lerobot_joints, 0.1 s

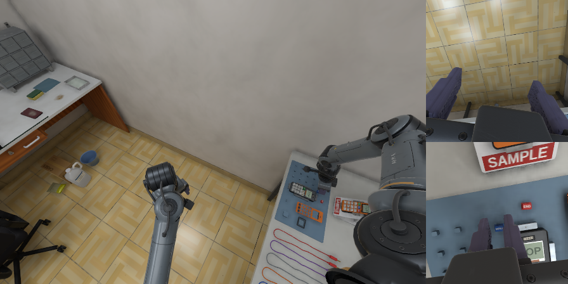R joints 40 80 -117 72 -32 4 -110, 70 -687 839, -30 -11 -95, -34 94 0, 20. L joints 28 -13 -46 84 28 -115 20, 456 -81 1074, 0 0 -100, 0 -100 0, 94. Torso joints 608. Base. Camera 213 -49 1731, 43 -39 -82, -68 -74 0
{"right_j1.pos": 40.4, "right_j2.pos": 80.0, "right_j3.pos": -117.0, "right_j4.pos": 72.0, "right_j5.pos": -31.7, "right_j6.pos": 3.9, "right_j7.pos": -110.1, "right_grip.pos": 22, "left_j1.pos": 27.6, "left_j2.pos": -12.5, "left_j3.pos": -45.5, "left_j4.pos": 84.4, "left_j5.pos": 27.5, "left_j6.pos": -115.0, "left_j7.pos": 20.5, "left_grip.pos": 100, "t1.pos": 607.7, "forward.pos": 0.0, "left.pos": 0.0, "turn_left.pos": 0.0}

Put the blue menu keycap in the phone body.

{"right_j1.pos": 37.2, "right_j2.pos": 82.9, "right_j3.pos": -117.0, "right_j4.pos": 73.5, "right_j5.pos": -21.8, "right_j6.pos": 6.8, "right_j7.pos": -110.0, "right_grip.pos": 22, "left_j1.pos": 27.6, "left_j2.pos": -12.5, "left_j3.pos": -45.5, "left_j4.pos": 84.4, "left_j5.pos": 27.5, "left_j6.pos": -115.0, "left_j7.pos": 20.5, "left_grip.pos": 100, "t1.pos": 607.6, "forward.pos": 0.1, "left.pos": 0.2, "turn_left.pos": 0.0}
